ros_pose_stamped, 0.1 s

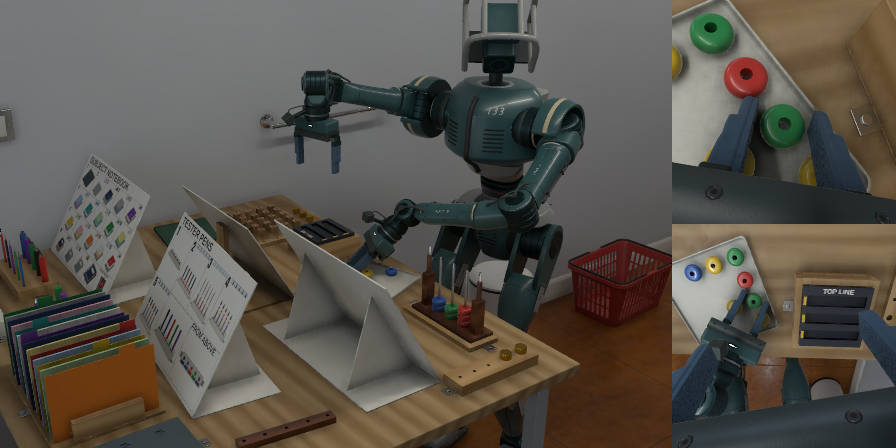R 544 -202 306, -1 0 -100, 0 -100 0, 110. L 495 -124 21, 52 -48 -71, -67 -74 1, 40. Base. Camera 2068 1184 994, -70 -61 -38, -65 76 -1
right_pose: {position: {x: 0.5439, y: -0.2016, z: 0.3060}, orientation: {x: -1.000, y: 0.000, z: 0.003, w: 0.001}}
right_gripper: {position: 0.1100}
left_pose: {position: {x: 0.4952, y: -0.1240, z: 0.0206}, orientation: {x: 0.863, y: -0.328, z: 0.356, w: 0.142}}
left_gripper: {position: 0.0402}
base: {forward: 0.0000, left: 0.0000, turn_left: 0.000}

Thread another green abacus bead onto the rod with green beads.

left_pose: {position: {x: 0.4950, y: -0.1232, z: 0.0206}, orientation: {x: 0.864, y: -0.328, z: 0.356, w: 0.142}}
left_gripper: {position: 0.0259}
